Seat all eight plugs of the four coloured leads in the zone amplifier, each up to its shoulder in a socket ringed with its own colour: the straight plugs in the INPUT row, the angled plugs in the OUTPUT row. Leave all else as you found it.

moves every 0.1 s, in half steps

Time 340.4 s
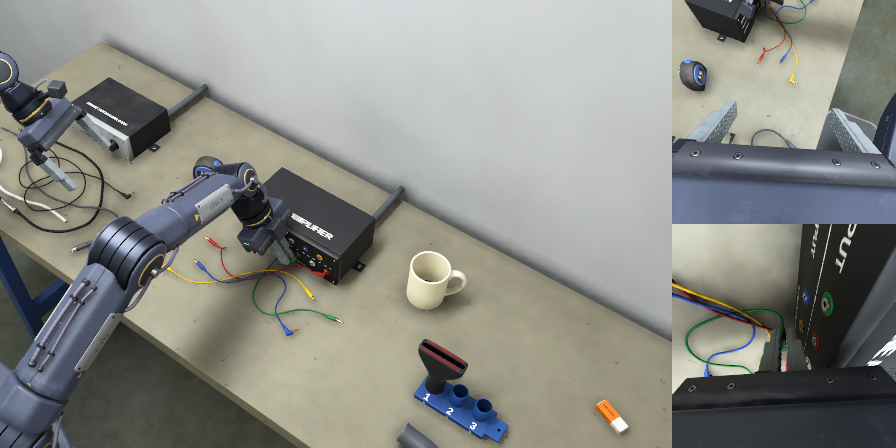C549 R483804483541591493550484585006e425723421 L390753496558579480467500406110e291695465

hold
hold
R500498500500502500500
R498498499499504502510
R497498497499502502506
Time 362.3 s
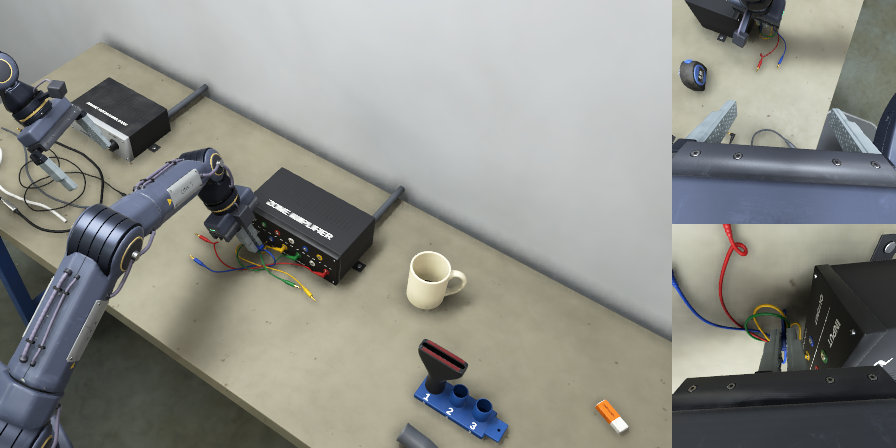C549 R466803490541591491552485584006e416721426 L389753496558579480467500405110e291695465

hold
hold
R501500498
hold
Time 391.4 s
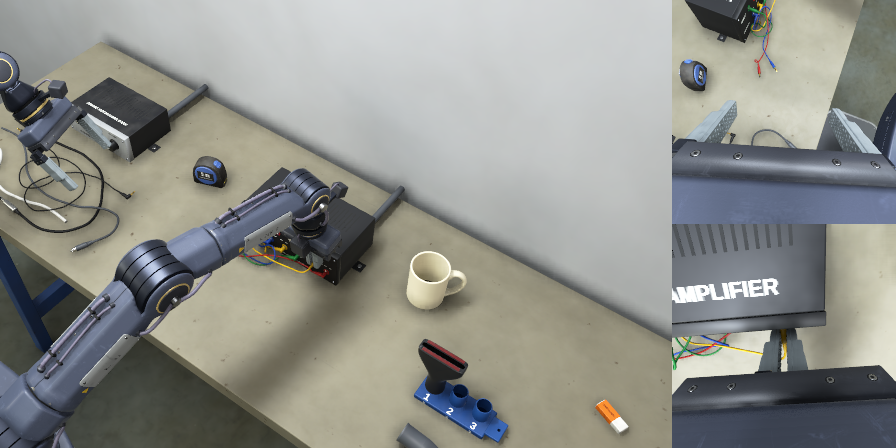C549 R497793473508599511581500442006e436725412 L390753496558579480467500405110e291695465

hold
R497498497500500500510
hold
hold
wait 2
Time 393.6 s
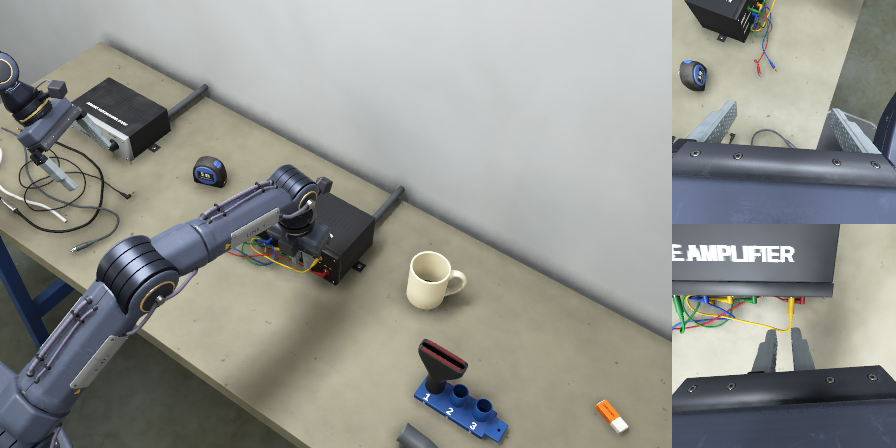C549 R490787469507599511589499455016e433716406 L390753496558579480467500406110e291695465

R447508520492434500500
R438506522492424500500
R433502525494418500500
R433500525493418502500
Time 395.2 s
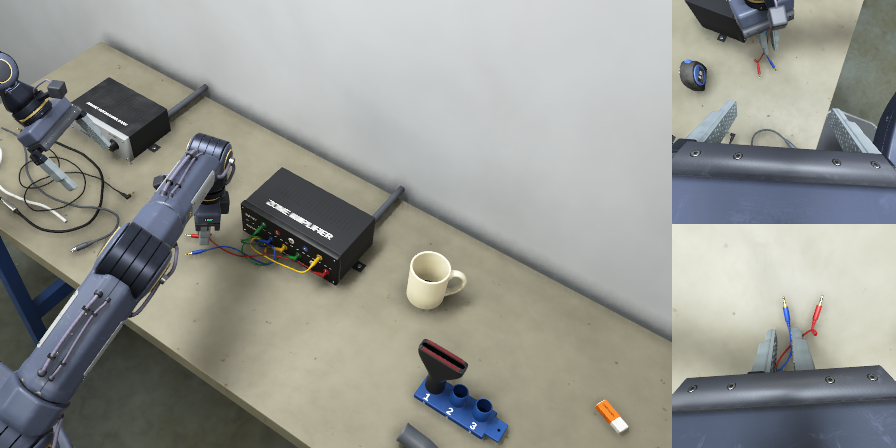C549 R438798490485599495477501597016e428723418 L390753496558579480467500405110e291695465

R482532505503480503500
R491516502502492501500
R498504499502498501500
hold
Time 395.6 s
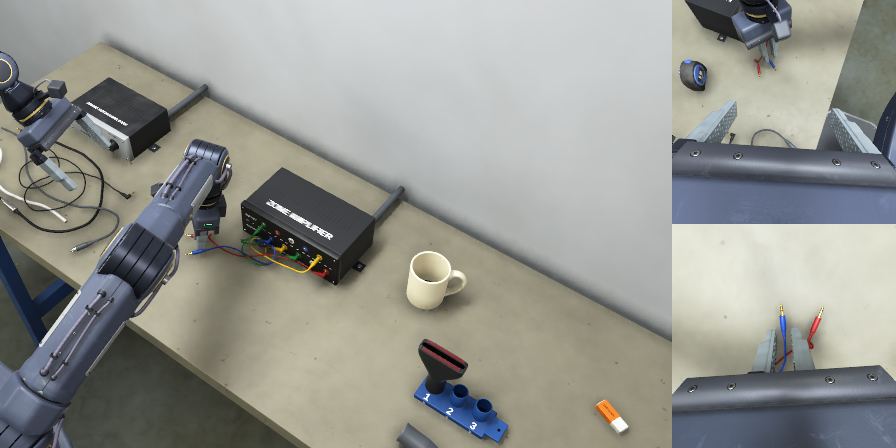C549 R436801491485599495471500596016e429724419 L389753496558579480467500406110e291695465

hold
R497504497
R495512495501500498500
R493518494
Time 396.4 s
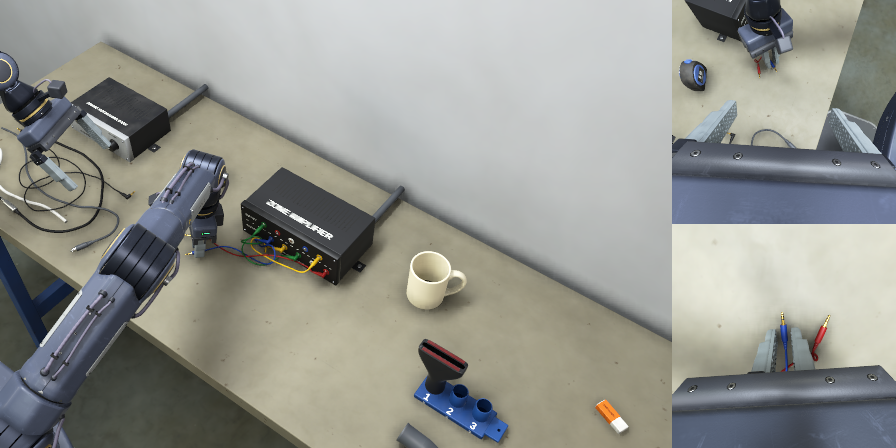C549 R435808490486599496471500596016e429725419 L390753496558579480467500406110e291695465

R499510498
R499506498
hold
hold
R499500498500500500484
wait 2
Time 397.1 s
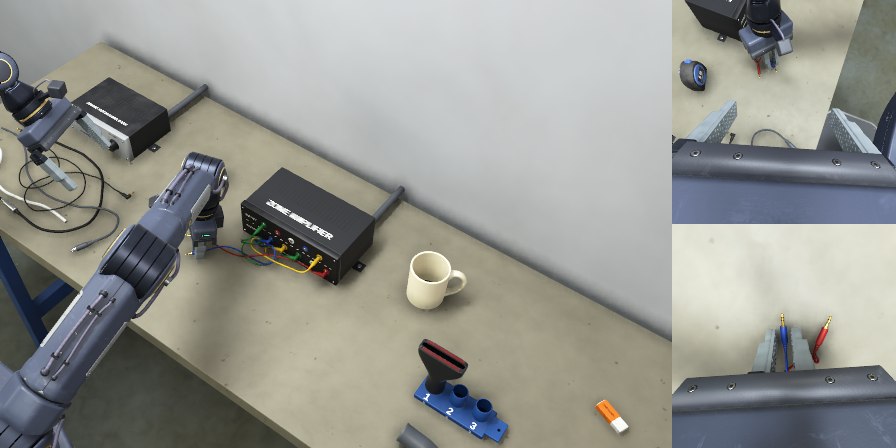C549 R435809490486599496471500596016e429725419 L390753496558579480467500406110e291695465

hold
hold
hold
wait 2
R503490497500504500500
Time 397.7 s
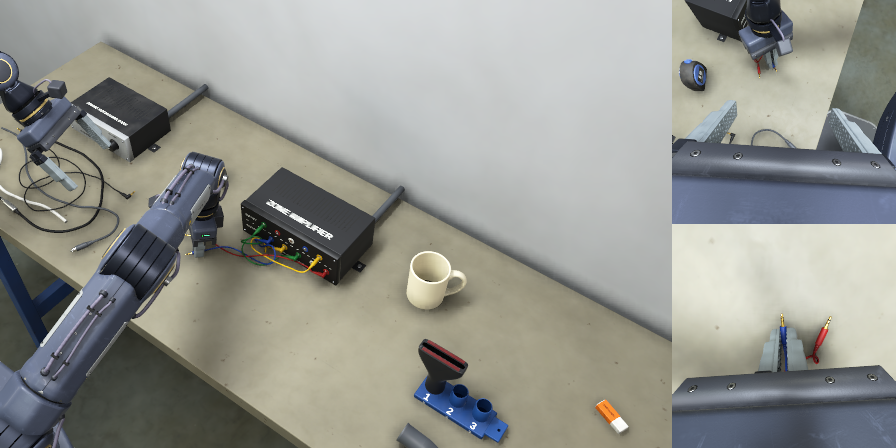C549 R435809490486599496471500596006e429725419 L389753496558579480467500406110e291695465

R507478496499510498500
R517460490499528496500
R530446483498546493500
R544440477498564493500
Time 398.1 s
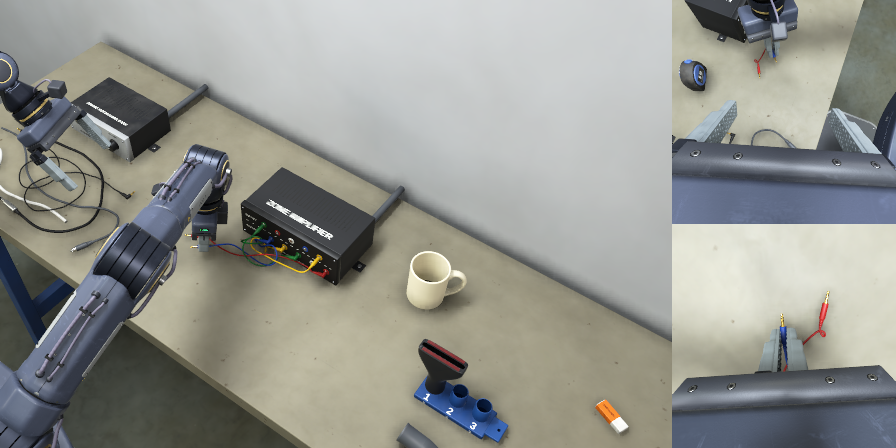C549 R440800488489599498497502600006e428721416 L389753496558579480467500406110e291695465

R551440475496578493500
R553452473498582493500
R555464474498584491500
R558478473500586492500
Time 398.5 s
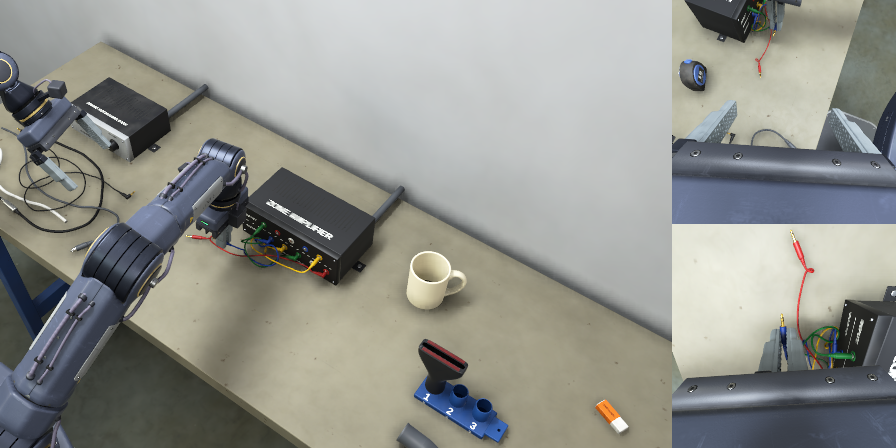C549 R452790482494600502556502583006e427715411 L390753496558579480467500406110e291695465

R557488474502584494500
R557494474504584495500e496490493
R556494476504584495500e495492495
R556494478505584497500e499494496
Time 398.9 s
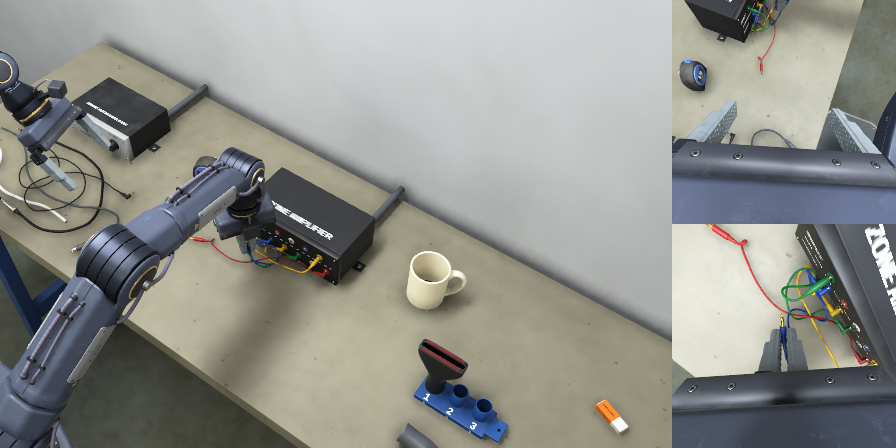C549 R464789477500600506594498533006e426712408 L390753496558579480467500406110e291695465

R560496477507584498500
R562498480509584498500
R561500484509584498500
R560502488510578501500
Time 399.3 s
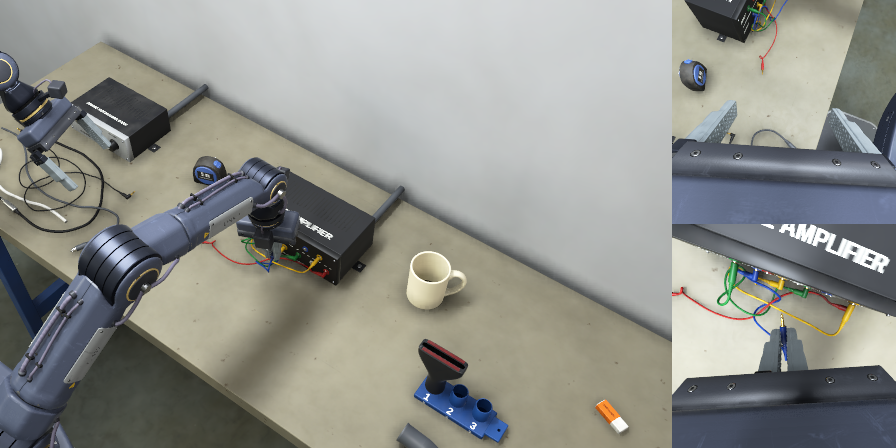C549 R478789474506599510596497471006e427712407 L390753496558579480467500405110e291695465

R555506488510570501500
R543512495506550500500
R526516503504528501500
R513516504502514501500
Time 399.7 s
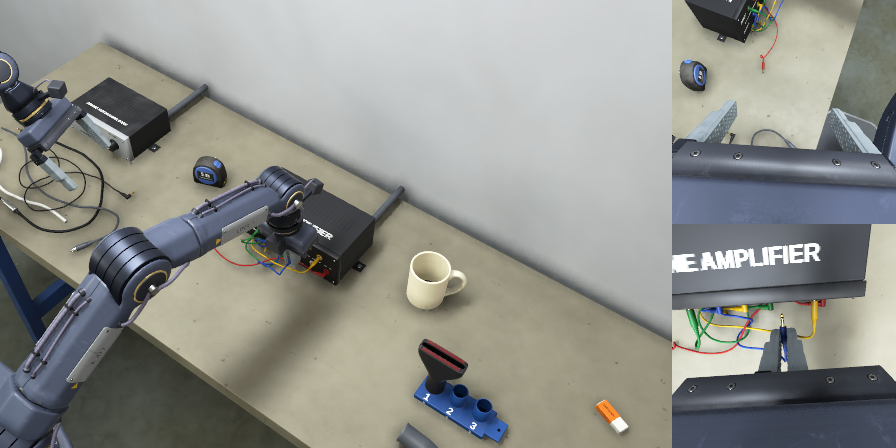C549 R486792474508599512582500442006e430716410 L390753496558579480467500405110e291695465

R506510502
R499506502
hold
hold
hold
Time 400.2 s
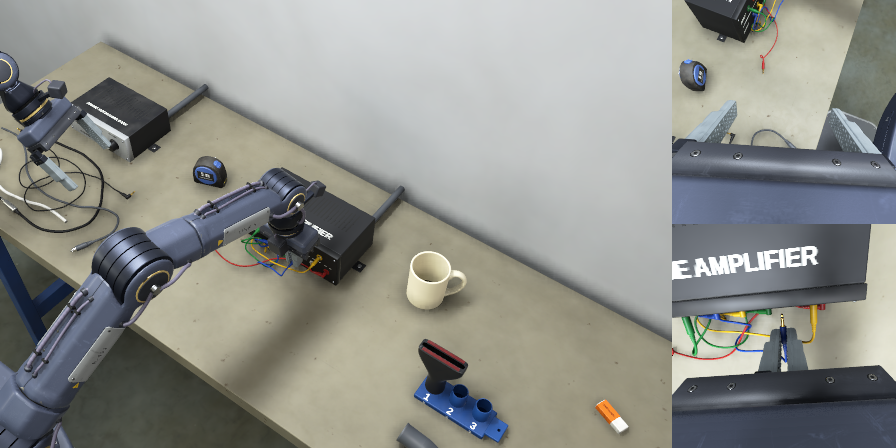C549 R487794474509599512581500441006e430717410 L390753496558579480467500406110e291695465

R500498500
R503498505
R506498510
R507498510
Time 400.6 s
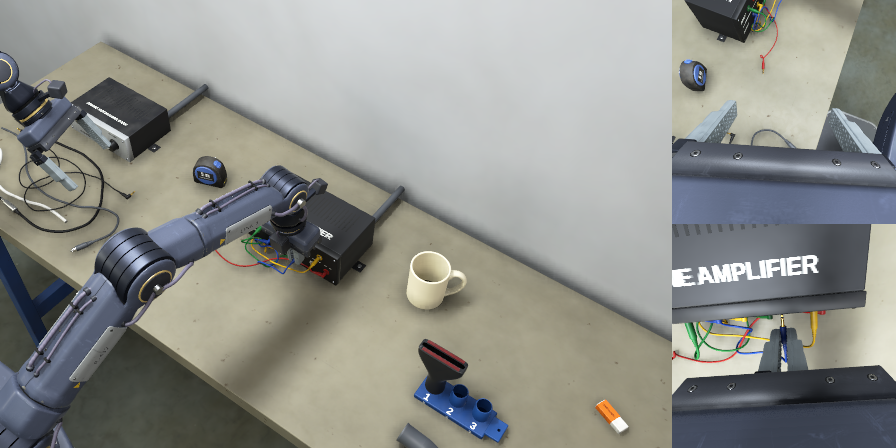C549 R488793476509599512581500441006e431718411 L390753496558579480467500405110e291695465

R506498508
R505496505
hold
hold
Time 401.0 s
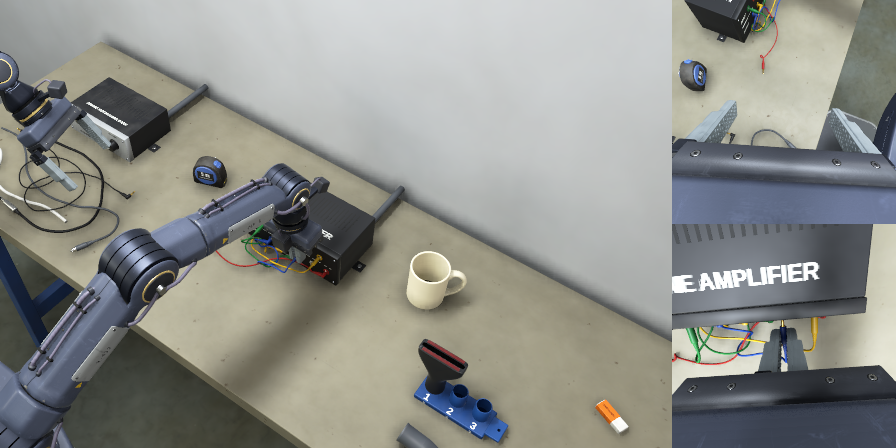C549 R488794477508599512581500441006e431720413 L390753496558579480467500406110e291695465

R503496503
R506496508
R509496511
R509496511503500497500
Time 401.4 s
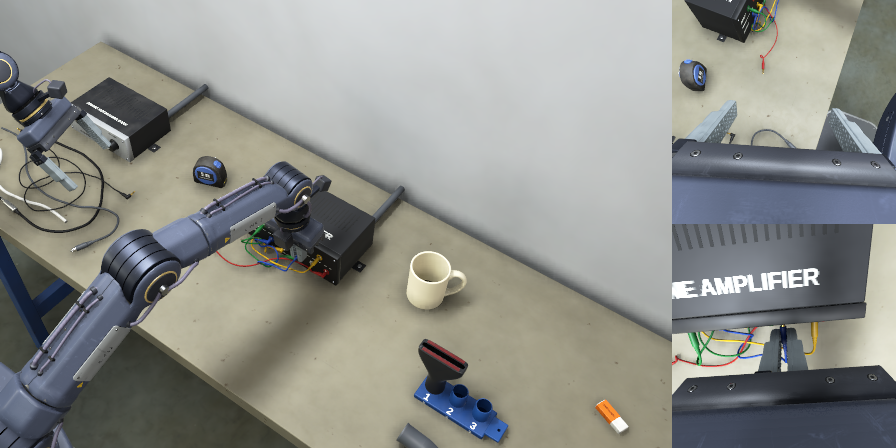C549 R489794478508599511581500441006e432722414 L389753496558579480467500406110e291695465

R511496513
R511496513
hold
hold
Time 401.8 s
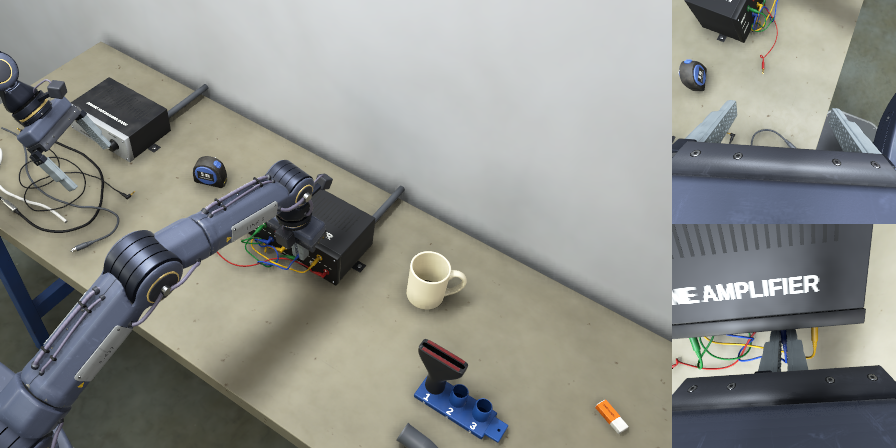C549 R490794479508599511581500442006e432724415 L389753496558579480467500406110e291695465

R503496503
R502496501
R499496498502500499500
R497496495
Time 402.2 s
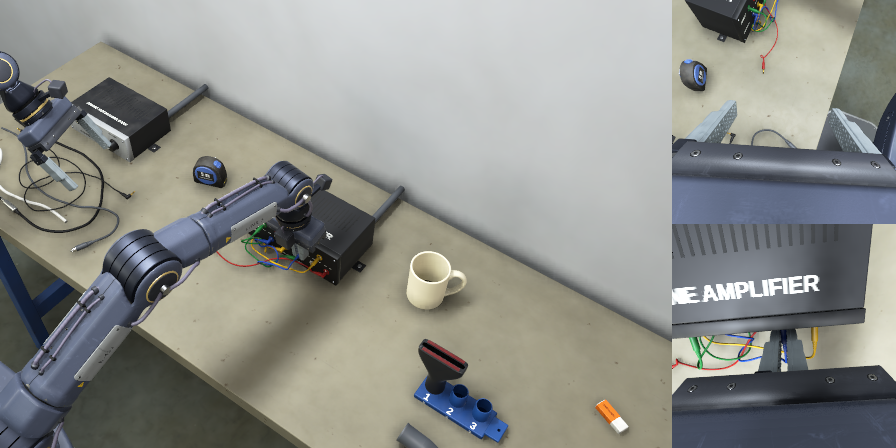C549 R490794479509599512581500442006e432723414 L390753496558579480467500405110e291695465

hold
hold
R497496495500500500510
hold
hold
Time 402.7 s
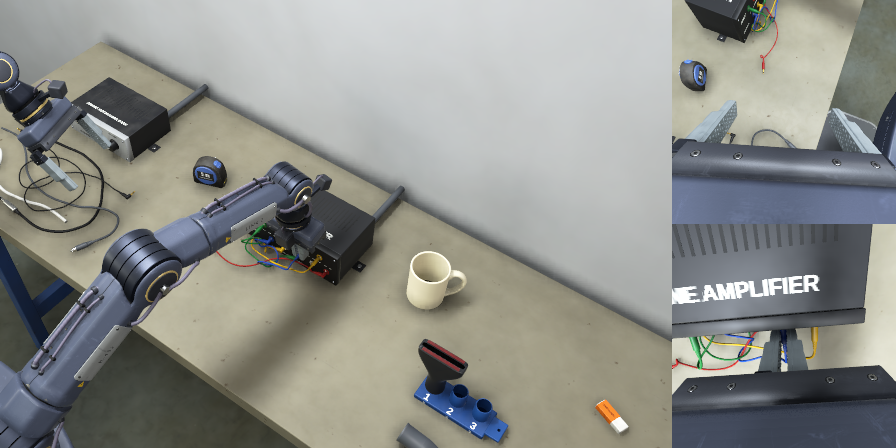C549 R490794478509599513581500442009e432722414 L390753496558579480467500406110e291695465

hold
hold
R498492499
R497484495
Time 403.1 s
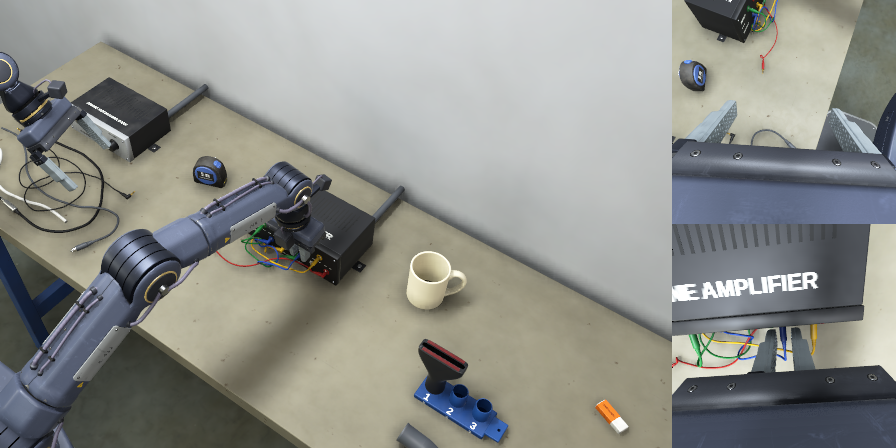C549 R489793478509599513581500442016e432721414 L390753496558579480467500406110e291695465

R491474487
R483470479
R480474476
R483482479
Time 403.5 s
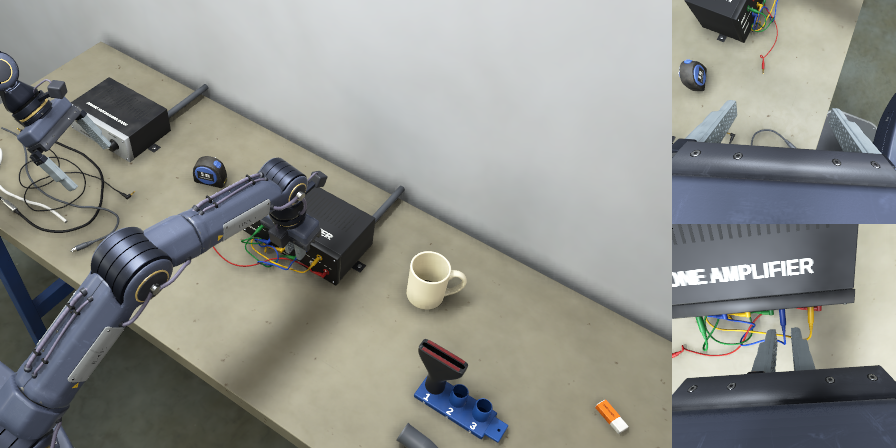C549 R487788474509599513581500442016e429716410 L390753496558579480467500406110e291695465

R492490485
hold
R499500498
hold
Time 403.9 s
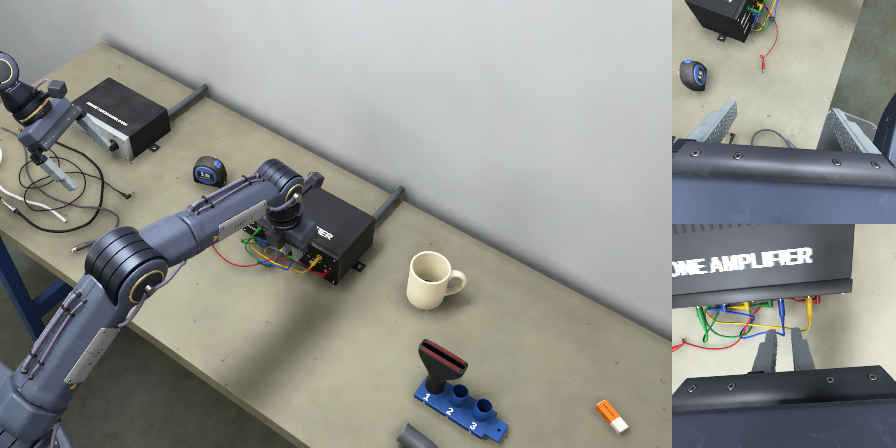C549 R486787473509599513581500442016e429714408 L390753496558579480467500406110e291695465

R496498499
R489500503498490499500
R476504510496476499500
R460508518496456501500
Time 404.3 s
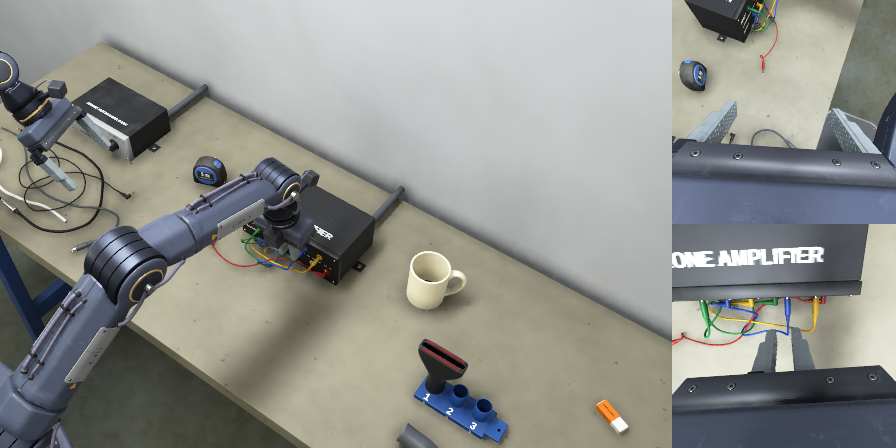C549 R483787474508599512586499449016e428714409 L390753496558579480467500406110e291695465

R445508524494440500500
R436506530494428500500
R433502531494426500500
R434500529495426503500
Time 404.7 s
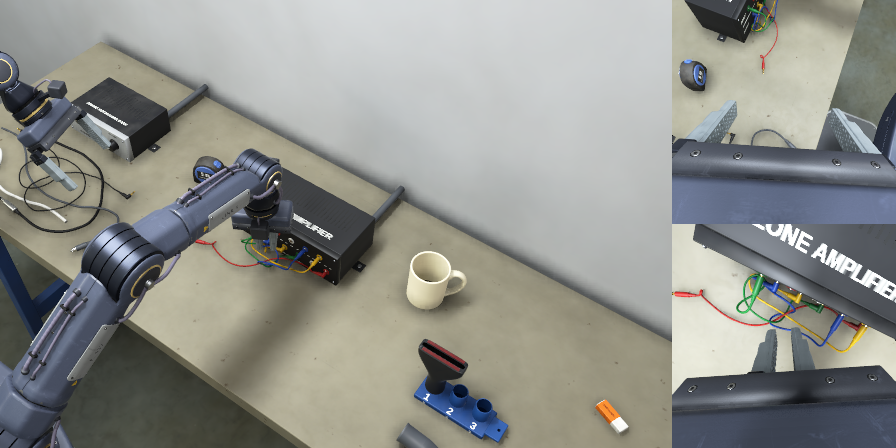C549 R471789480502599510600498497016e427714410 L390753496558579480467500406110e291695465

R431498531497422503500
R431498531499422504500
R431500532499422502500
R433500531501424504500
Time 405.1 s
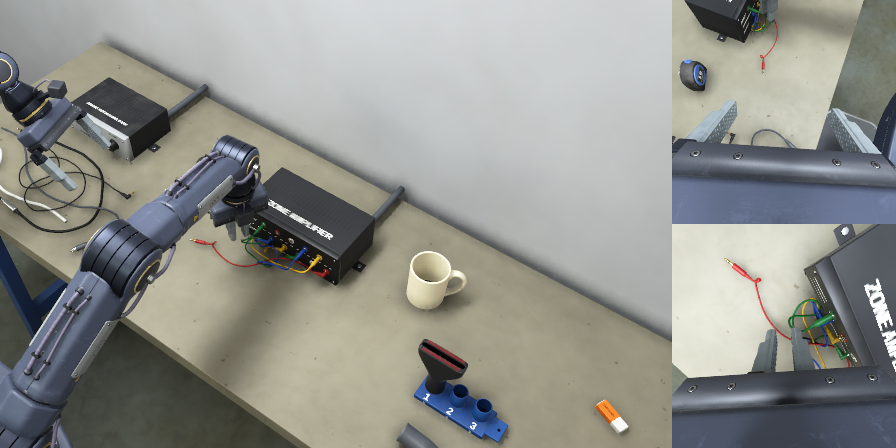C549 R458789486496600508589500546016e426716414 L390753496558579480467500406110e291695465

R434500529503426505500
R436510528503430505500
R443520526503436503500
R455538521503450503500
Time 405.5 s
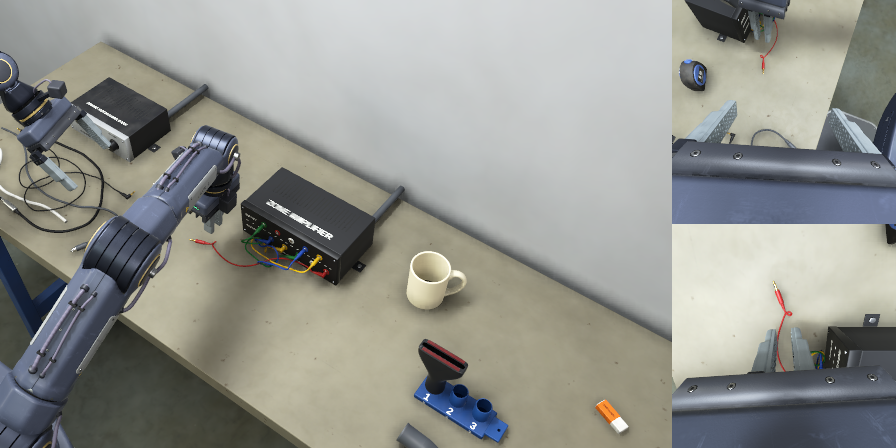C549 R443791494489599504547501588016e425719418 L389753496558579480467500405110e291695465

R465550515503462503500
R477546508503474503500
R486530504503484503500
R494514500
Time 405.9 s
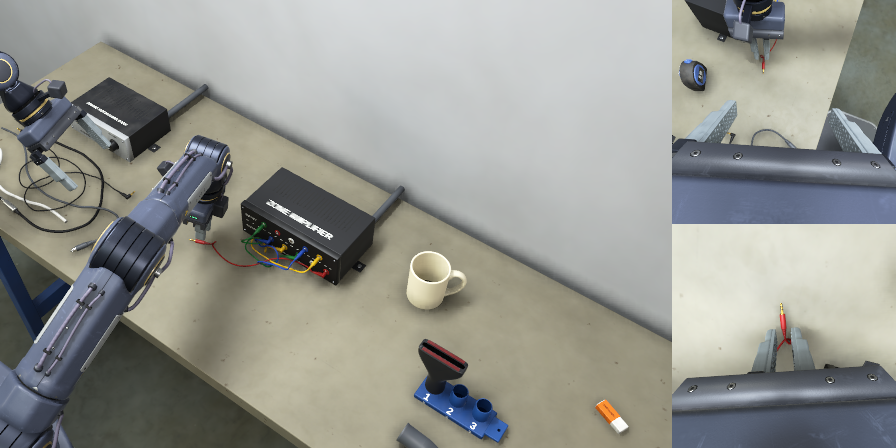C549 R437801497486599504527500596016e426723421 L390753496558579480467500405110e291695465

R498504499500498500500
hold
R499498498
hold
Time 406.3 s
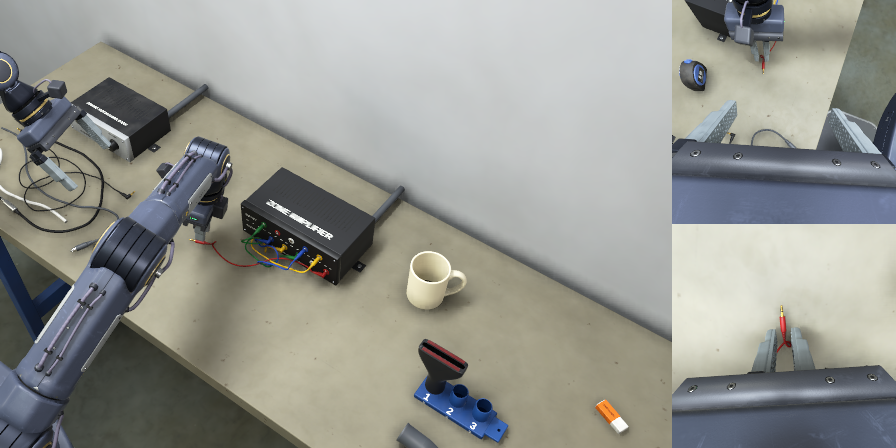C549 R437801497486599503526500597016e426724421 L389753496558579480467500405110e291695465

R497504497
R494512498501502498500
R494520498
R494522498501500498500
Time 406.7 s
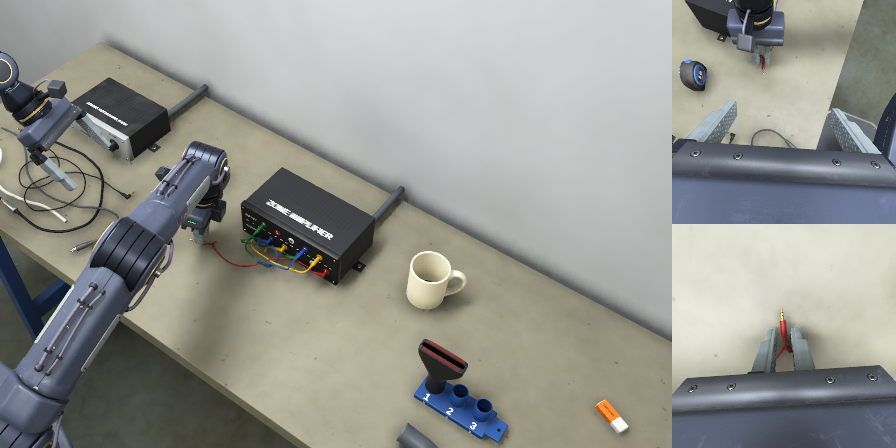C549 R436805497487599504527500596016e425724422 L389753496558579480467500406110e291695465

R497522497
R496520499
R498514499
R498508499
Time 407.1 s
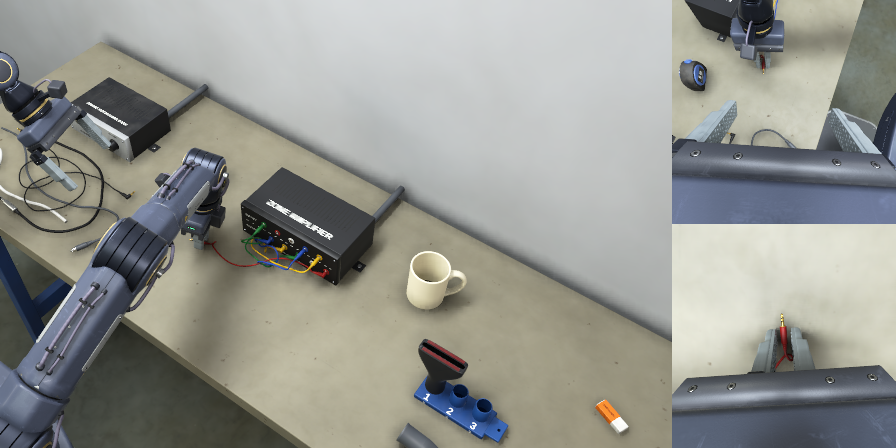C549 R436809497487599504526500596016e426725422 L390753496558579480467500406110e291695465

R499502498
hold
R499500498500500500484
hold
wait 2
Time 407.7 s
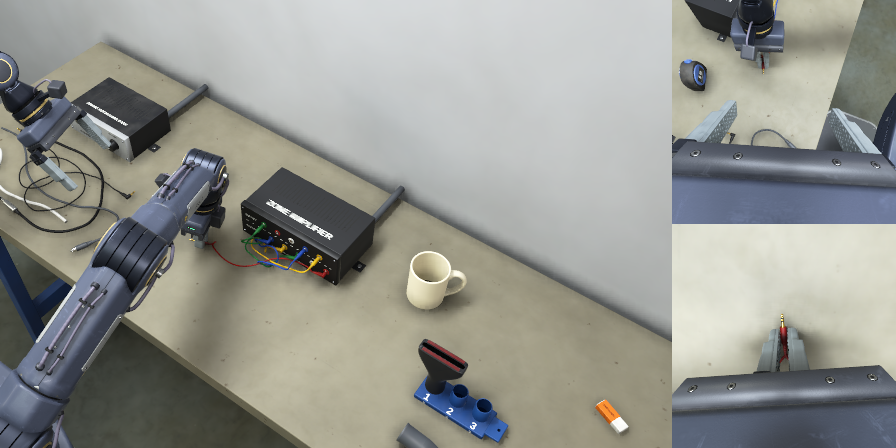C549 R436809497487599504526500596007e426725422 L389753496558579480467500406110e291695465

hold
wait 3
R501492498500504500500
R503480497500508500500
R513458491499522498500
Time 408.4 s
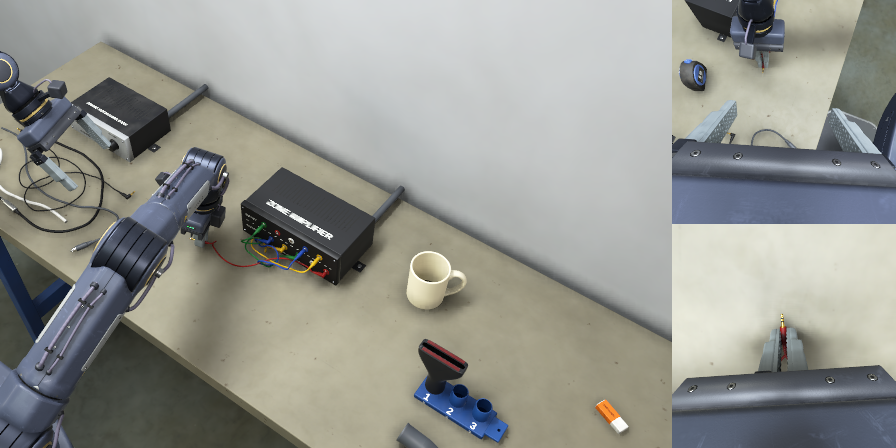C549 R436808497487599504528500596007e425724422 L390753496558579480467500406110e291695465

R523442486497540497500
R533436480497556497500
R541438474497568495500
R545448473497576495500
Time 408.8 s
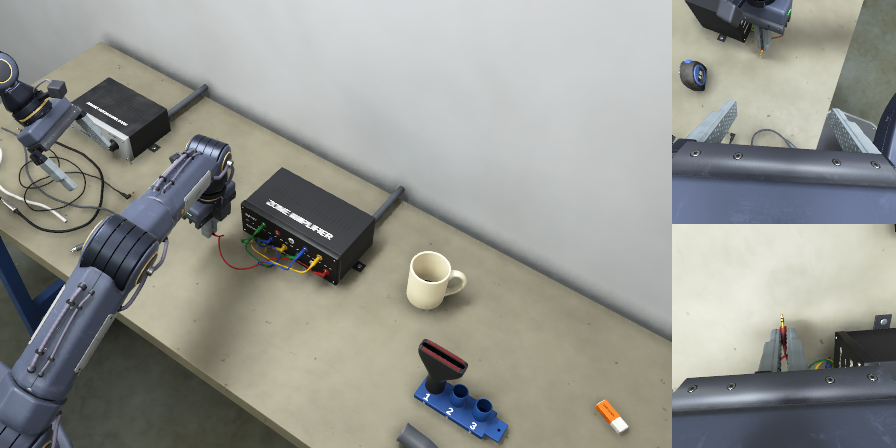C549 R443794493492599506564501577007e423717417 L390753496558579480467500406110e291695465

R542468475497576497500
R546482476499578498500
R546490476501576496500
R548494476503576497500
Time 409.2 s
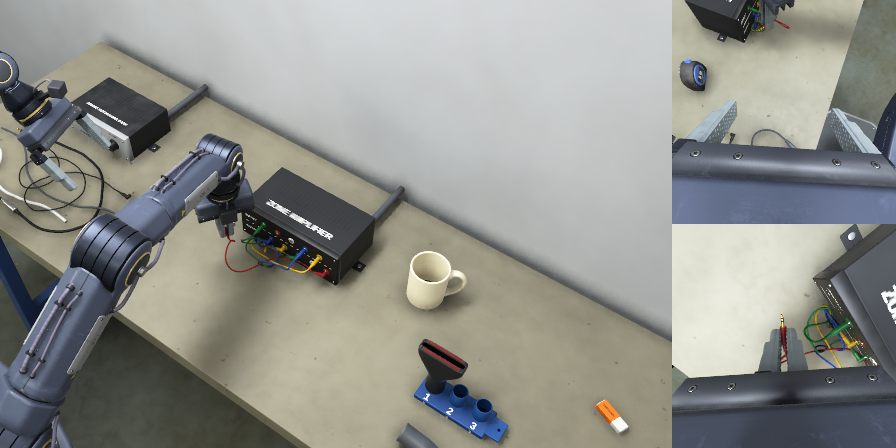C549 R453790488498600508596500529007e422713413 L390753496558579480467500406110e291695465

R548494478503578497500
R549498481504576499500
R550498485506574500500e495502505
R549502489506570500500
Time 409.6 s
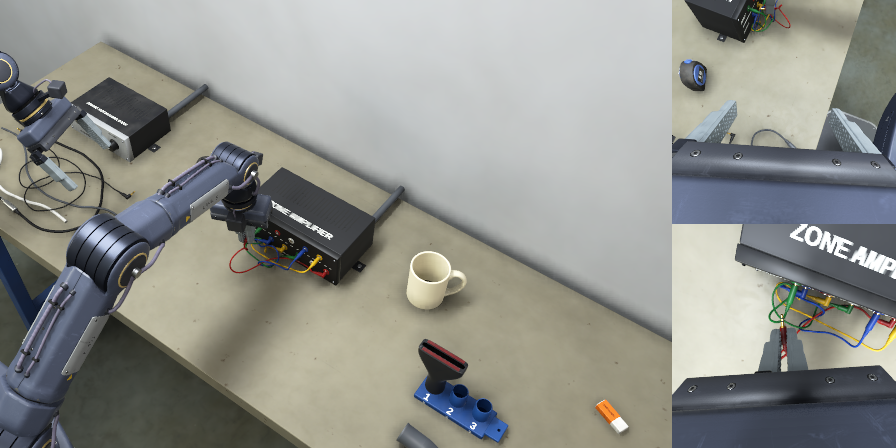C549 R464789484504599511596499472007e421712413 L390753496558579480467500406110e291695465

R541506495507560498500
R534512499505540497500
R520516502502520499500
R512516503502510501500
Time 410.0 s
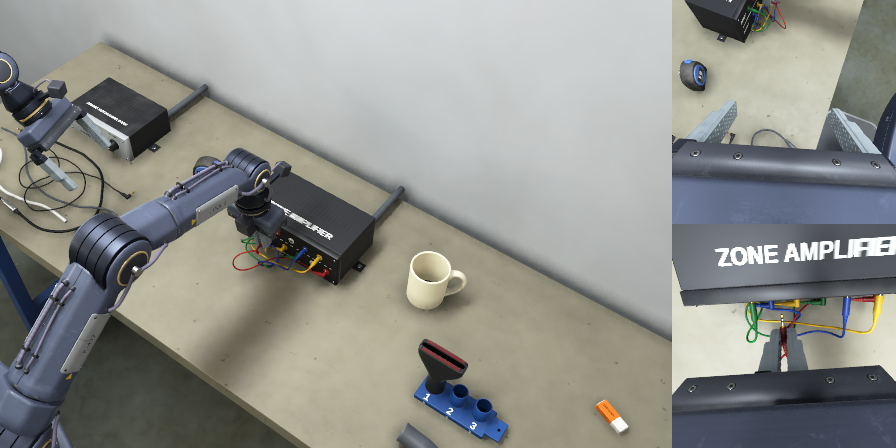C549 R471792484509599512582500443007e422714415 L390753496558579480467500406110e291695465

R505510504
hold
R498500499
hold
hold
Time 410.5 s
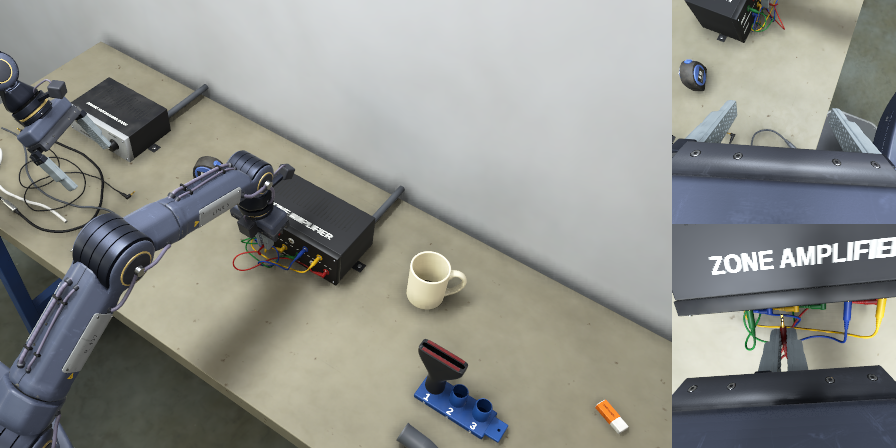C549 R472793485509599512581500442007e422715416 L390753496558579480467500406110e291695465

R502500501
R505500505
R506500508
R507498510
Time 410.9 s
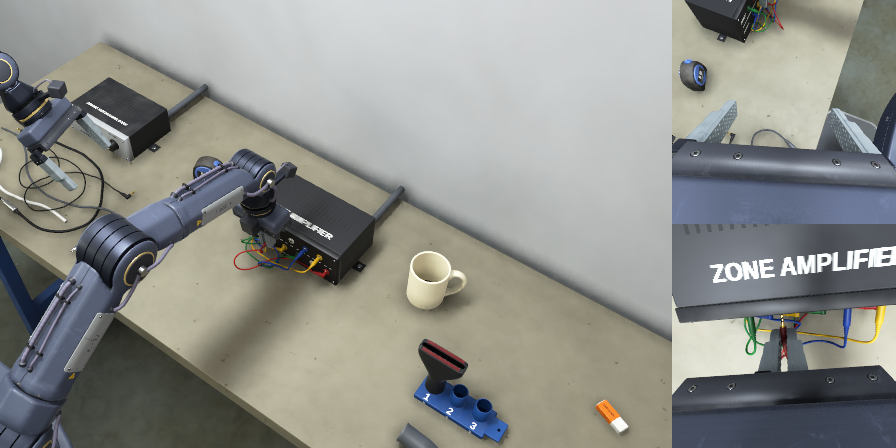C549 R473794486509599512581500442007e423717417 L390753496558579480467500405110e291695465

R506498508
R505498505
hold
R501498502
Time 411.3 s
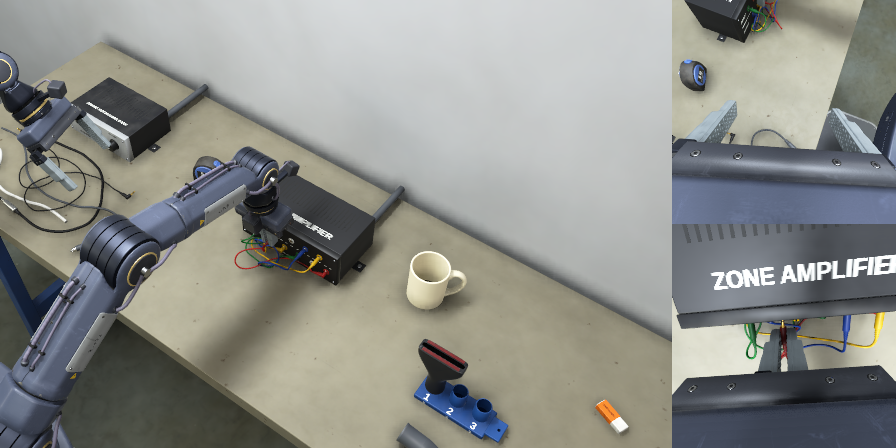C549 R474794487508599512581500442007e424719418 L389753496558579480467500406110e291695465

hold
hold
R503498505
R504498507
R507498510502502499500
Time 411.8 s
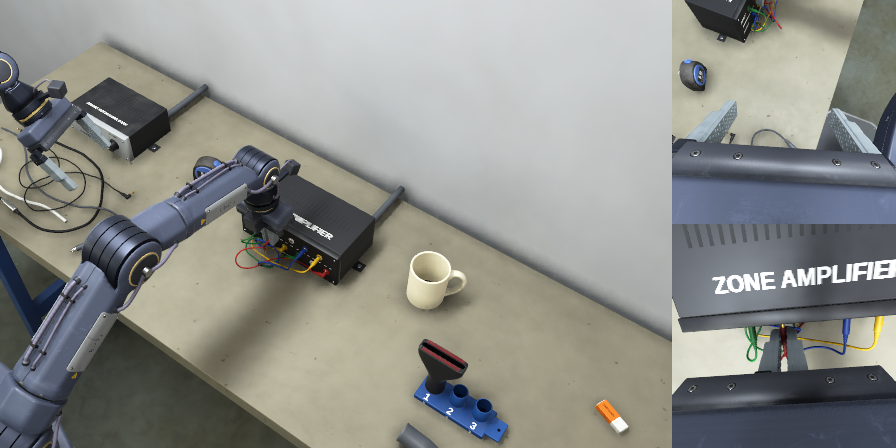C549 R474794488508599511581500441007e424720419 L390753496558579480467500406110e291695465

R509498511
R509498513
R511498513
hold
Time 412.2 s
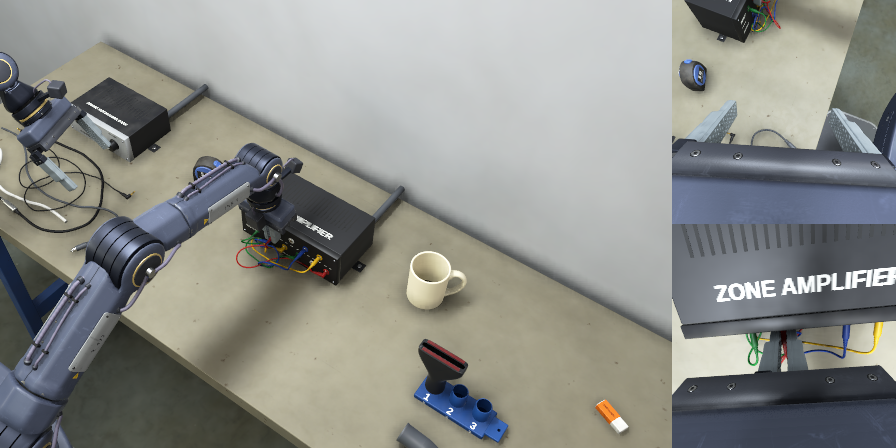C549 R475794489508599511581500441007e425722420 L389753496558579480467500406110e291695465

hold
R503498505
R502498501
R499498498
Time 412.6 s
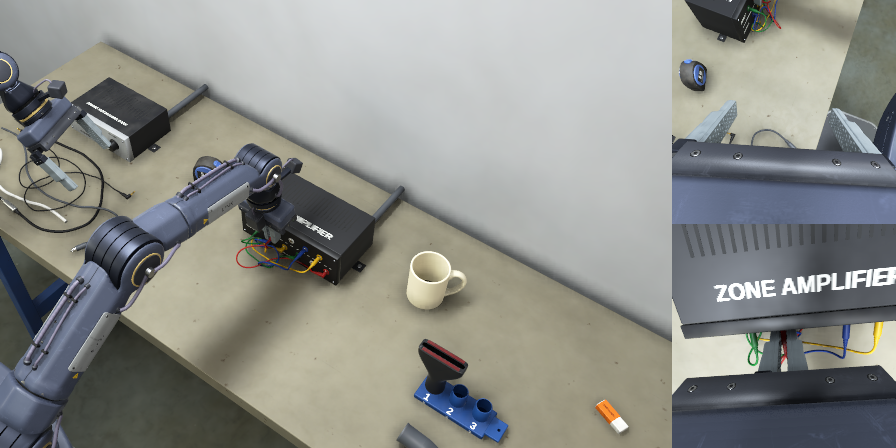C549 R475794489508599512581500441007e425722420 L390753496558579480467500405110e291695465

R497498495
hold
R497498495500500500500
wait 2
R497498497500500500510
hold
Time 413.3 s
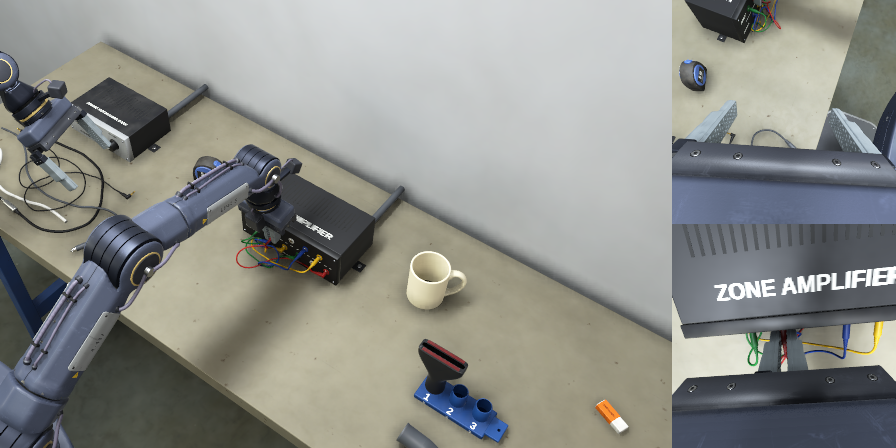C549 R475794489509599512581500441007e424720419 L390753496558579480467500406110e291695465

hold
R497498495
hold
hold
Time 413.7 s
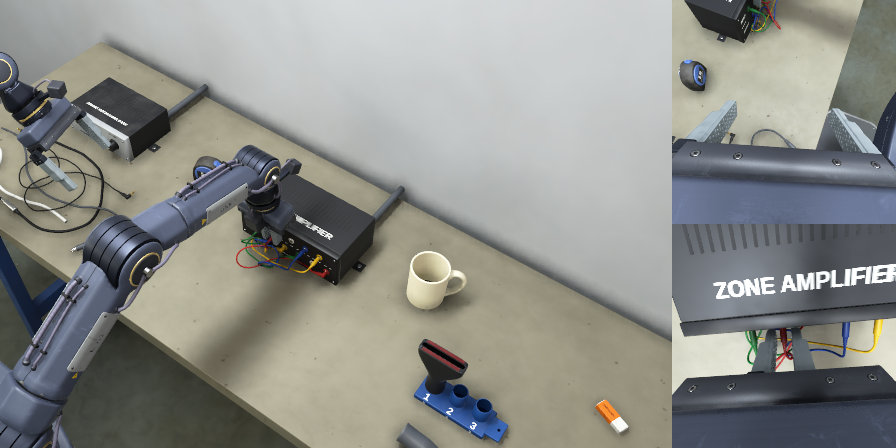C549 R475794489509599512581500441017e424720419 L389753496558579480467500406110e291695465

R499498498
R497488495
R494476490500500500540
R489466472500500500540
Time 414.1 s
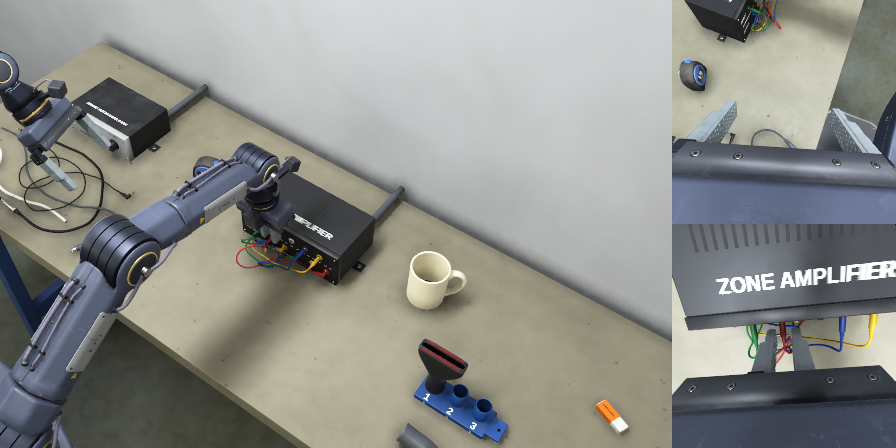C549 R474791488509599512581500441017e424719418 L390753496558579480467500406110e291695465

R487462449500500500540
R506462425500500500540
R530468407500500500534
R543472398
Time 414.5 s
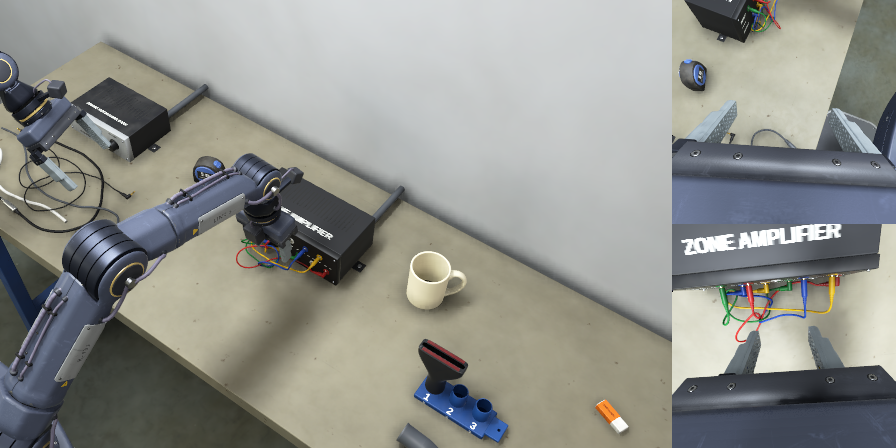C549 R477783470509599513581500441058e423708406 L390753496558579480467500406110e291695465

R545474400
R546474401
R546474401
R546472396
